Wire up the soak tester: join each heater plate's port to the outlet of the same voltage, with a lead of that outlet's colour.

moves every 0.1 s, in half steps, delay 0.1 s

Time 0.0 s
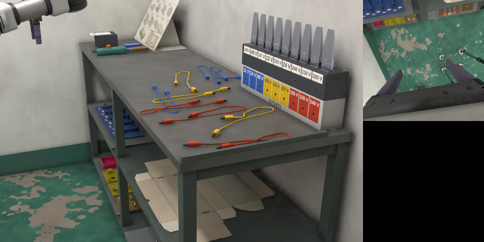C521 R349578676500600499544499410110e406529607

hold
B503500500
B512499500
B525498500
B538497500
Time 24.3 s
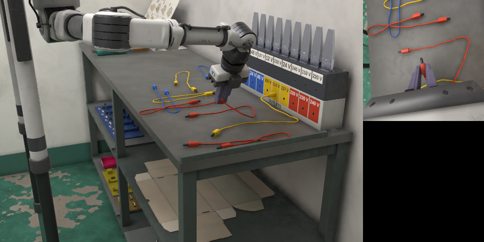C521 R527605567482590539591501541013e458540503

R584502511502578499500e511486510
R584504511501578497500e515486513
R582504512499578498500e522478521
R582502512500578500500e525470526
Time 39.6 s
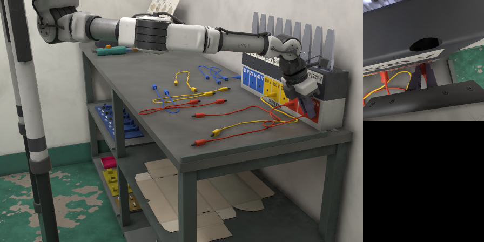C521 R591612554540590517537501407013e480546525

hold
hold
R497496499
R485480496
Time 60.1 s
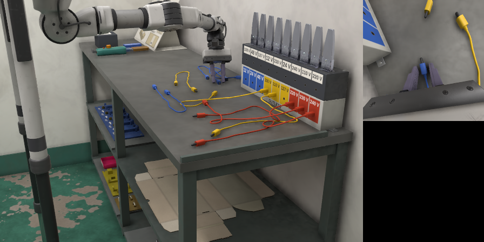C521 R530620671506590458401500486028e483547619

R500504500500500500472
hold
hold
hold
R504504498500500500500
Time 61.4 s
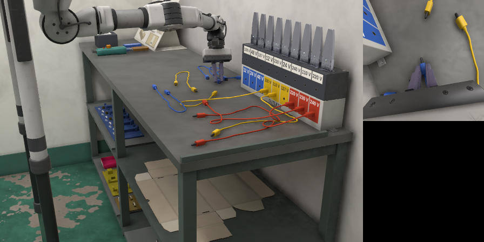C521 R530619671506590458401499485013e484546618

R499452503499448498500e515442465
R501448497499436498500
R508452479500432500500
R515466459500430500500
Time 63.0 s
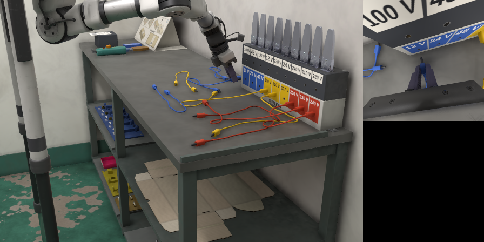C521 R543611646540590516535501406013e491527557

R515502509
R511500504500500500500
hold
hold
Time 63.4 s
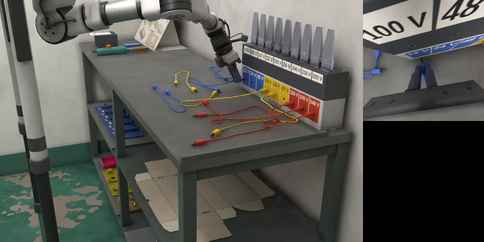C521 R547612648540590516537500407013e491529559

hold
R503500501
R508498503500498500500
R511498504
R511500506
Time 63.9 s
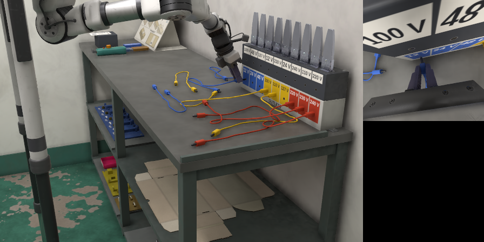C521 R548612648540590516537500407013e492529559

R514500507e503498516
R518500507
R523500507500500500500
R523500507
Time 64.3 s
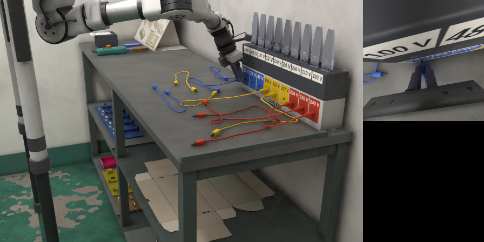C521 R550612649540590516538500407013e492529561

R526500510
R528500509
R524500509
hold
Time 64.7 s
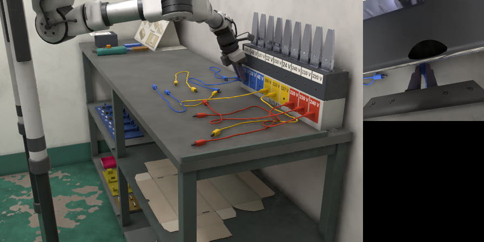C521 R551612650537591515538500407013e492530563

hold
R512500503
R499500498
R497500499
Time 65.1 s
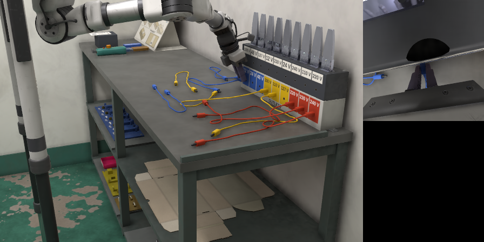C521 R551612650538591516538500407013e492530563

R497500499
hold
hold
R499500498500500500522
hold
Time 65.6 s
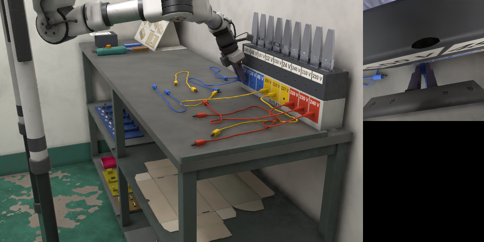C521 R551612650540590516538500407013e492530561

hold
hold
hold
hold
R495492498
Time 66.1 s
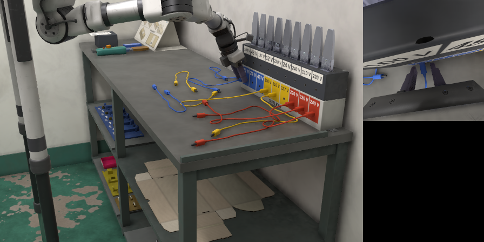C521 R551612649540590516538500407035e492530561

R487480495
R477466501500510500500e494468501
R466460517500526500500e495460524
R462466543500542500500e500470559
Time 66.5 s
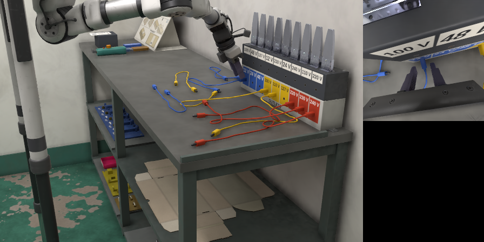C521 R548607649541590514532500405035e491527560

R466480567500556500500e503488597
R470492585500564500500e503506626
R470496592500568500500e496518639
R472500591501568502500e484524642
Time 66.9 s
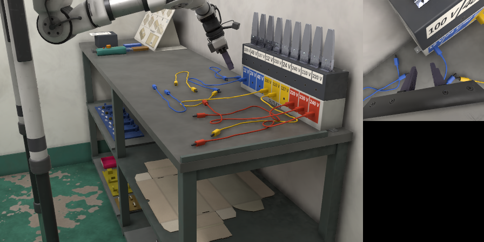C521 R540603664543590496491500400035e492523579

R474500590501568502500
R474500586500566500500
R475504578500562500500
R484510559500552500500
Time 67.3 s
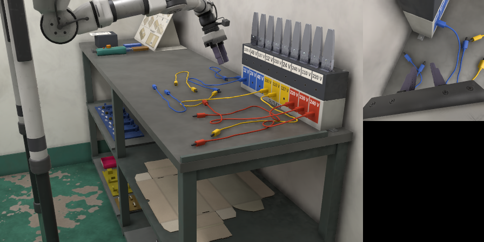C521 R535603683535590476444499417035e486531610

R492518536500538500500
R501520513502524499500
R507516497
R508510492
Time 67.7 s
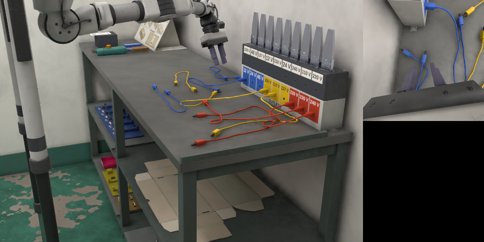C521 R533607690527591468425499434035e477540628

hold
hold
hold
hold
R509526490500504500500
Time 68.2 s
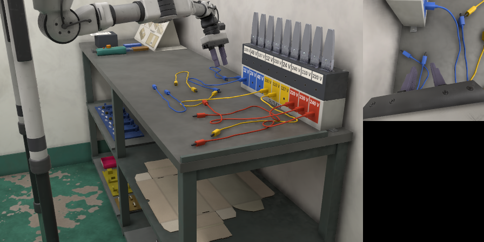C521 R534607689528591468425500434035e478541628

R515552478498506501500
R517560475498506501500e505526496
R515550480
R511532486
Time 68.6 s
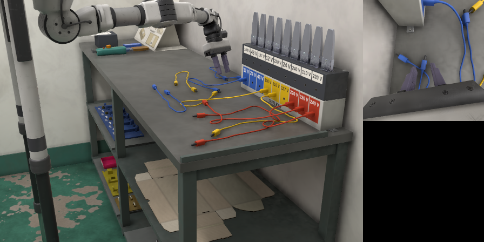C521 R536616686526591467423499437035e478545627

R506520493
hold
R502508499499500498466
hold
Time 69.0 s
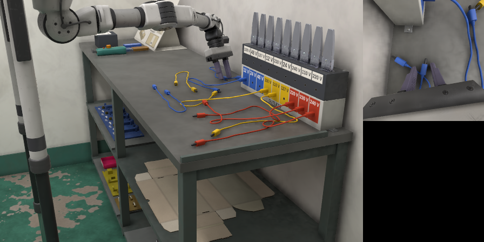C521 R537620684526591467422499437034e478547627

hold
hold
hold
hold
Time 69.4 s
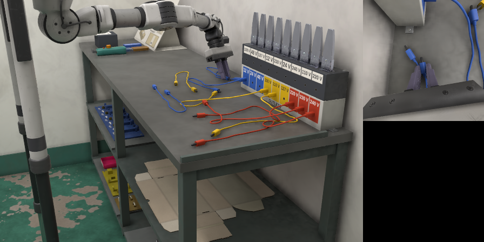C521 R538620684528590467422501437014e479547626

hold
hold
hold
R494486501
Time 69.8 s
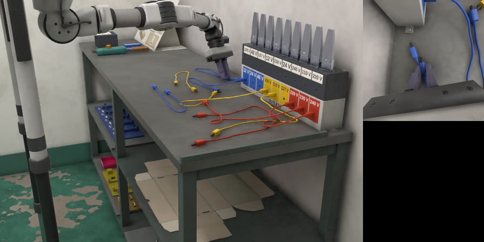C521 R538620684528590467422501437014e479547626

R492462501499498503500
R494434492497484499500
R495424474495466493500e538422431
R502444445494452492500e546416395
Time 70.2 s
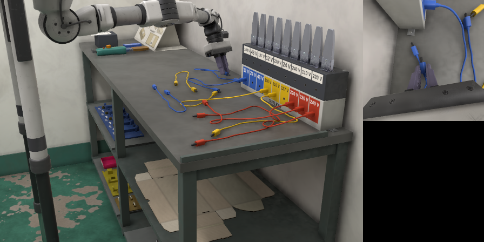C521 R537612684529590467426500433014e481542623

R508474418492446491500e542426377
R515494400493442488500e536438362
R515504391494436485500e524444350
R515510384494432487500e516468336
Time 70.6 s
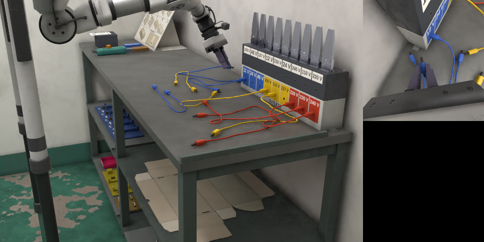C521 R539605668547585478457501410014e489525597

R515510384496430486500e502482325
R518512392498432486500e489504326
R520516402501436487500e476518336
R526524430501448488500e476522380
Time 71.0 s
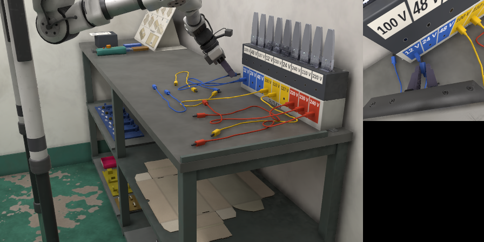C521 R542607643561579505507500400014e490521560

R531532467502462490500e486522438
R530528493502478495500e497520479
R527514506
R520504506
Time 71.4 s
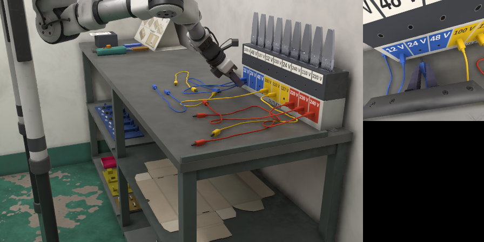C521 R548612634562575525537500407014e486525544

R512500503
R505500502500500500500
hold
R500500500
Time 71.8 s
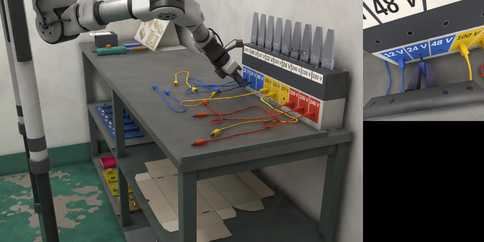C521 R551613635562574525537500407014e487526545

hold
hold
R500502500496500506500
R503500501492500517500
R503498501491500524500
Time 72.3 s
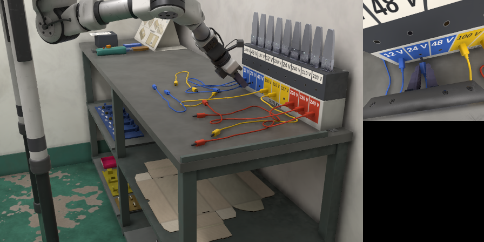C521 R551613635559577524537500407014e487526546

R503498503490500526500
R503498501492500521500e503484527
R501498502497500512500
R498500501498500505500
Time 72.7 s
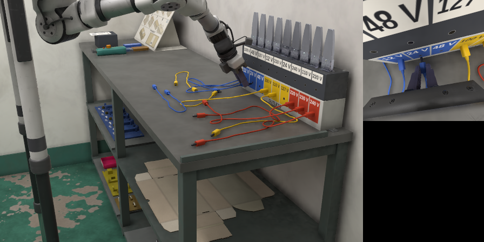C521 R552612635546587519537500407014e488521552

hold
R501500502
hold
R500500500
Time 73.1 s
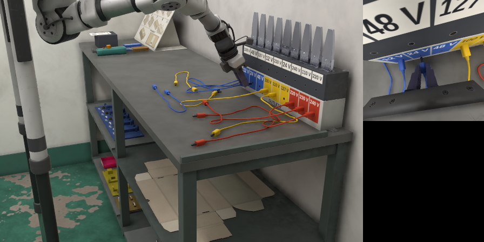C521 R552612636545588518537500407014e488521552

hold
R503500501
R507498501
R511498504
R513500505
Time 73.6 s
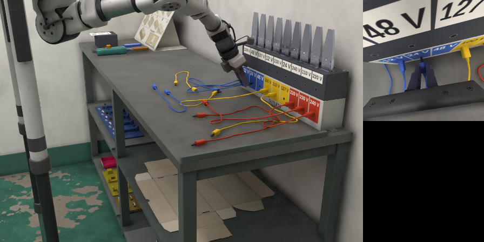C521 R553612636545588518537500407014e488521553

R514500507
R516502506
R512504503
hold
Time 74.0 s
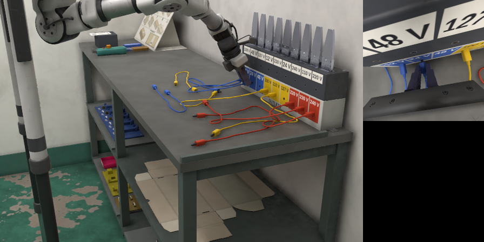C521 R554612637544588518537500407014e489522554

R507502501
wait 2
R507502501
R511502504
R518502505
R523502507
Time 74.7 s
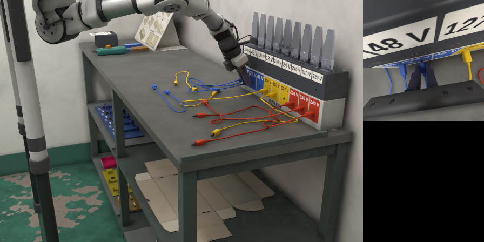C521 R555612637544588518537500407014e489523554

R528502509
R532502512
R529502511
hold
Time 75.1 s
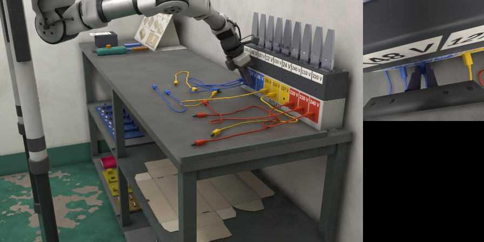C521 R556612638542589517537500407014e490524556

hold
R523502507
R512502503e499492503
R500502500e495486493
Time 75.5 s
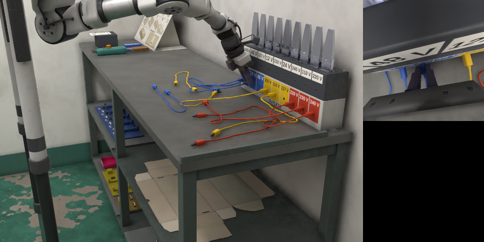C521 R556612638542589517537500407013e490524556

R497502499
hold
hold
R500502500500500500511
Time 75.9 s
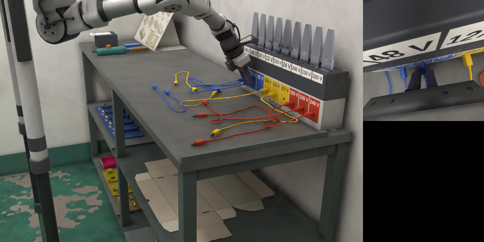C521 R556612638544588518537500407013e489522555

hold
hold
hold
R497502499
hold
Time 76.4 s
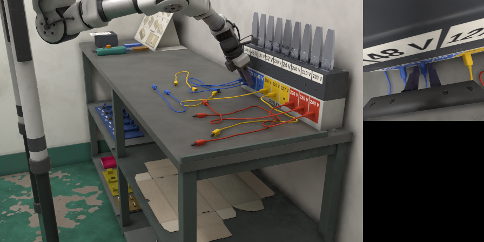C521 R556612638544588518537500407024e489523555

R499496498
R492480497
R480464498e490486478
R465450515498494501500e493494479
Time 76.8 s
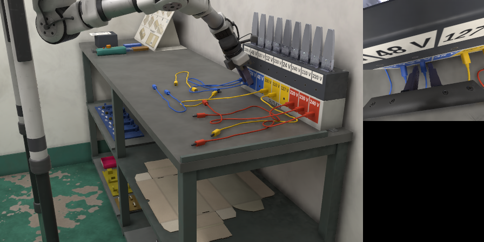C521 R555609637545588518537500407024e489521554

R458450538499488503500e497490499
R457476571498484505500e507494536
R463506595496482506500e517512564
R467536600496482506500e521532574
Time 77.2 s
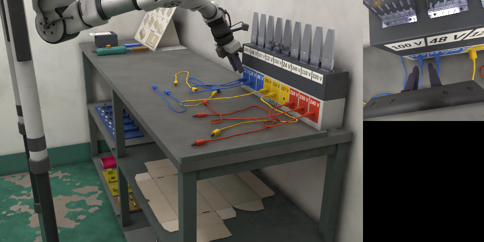C521 R546602648541589521546500411024e488520555

R472556586498486505500e519542568
R481566556499488503500e515544548
R491566528499492503500e510542528
R498552510e506532515
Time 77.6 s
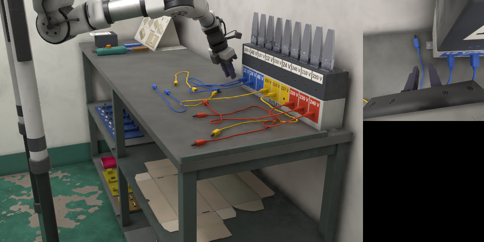C521 R541614664535591523555500416024e493528569

R499536503500498500500e503518507
R500516500e502506504
Re501506497
hold
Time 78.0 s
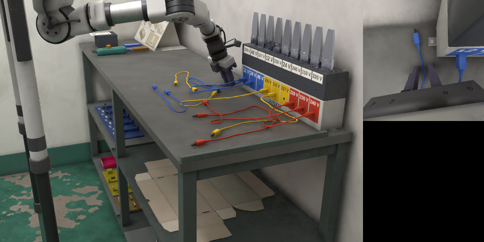C521 R541621664535591523556500417024e494532571

R500502500500500500476
hold
hold
hold
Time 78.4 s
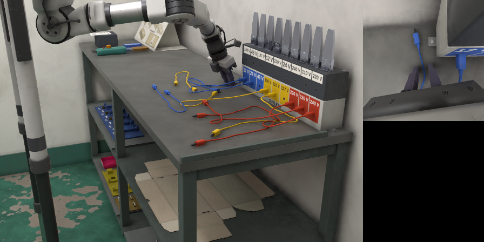C521 R541621665535591524556500417018e494533571

hold
hold
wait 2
R486488513
R469476529
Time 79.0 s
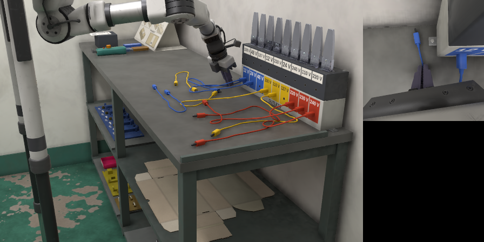C521 R541621664535591524556500417002e494533571

R452464545e496472530
R444460553e495470537
R445466563e494478546
R448478571e494492557
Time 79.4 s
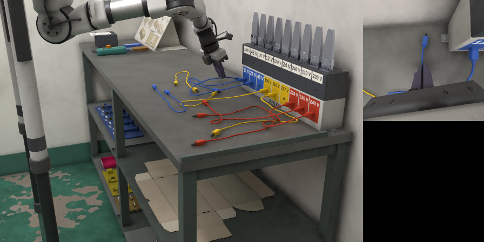C521 R532614673535591523556500417002e493528576

R458494579e493502569
R464508583
R472520585
R478526584e486532578
